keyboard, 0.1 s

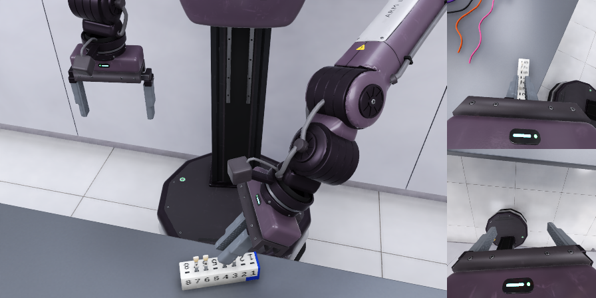R -187 487 657, 0 100 0, -100 0 5, 110. L 9 541 392, -56 82 -9, -16 0 99, 13. Camera 1396, 1 66 75, 100 -1 0

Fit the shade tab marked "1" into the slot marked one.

L> x12
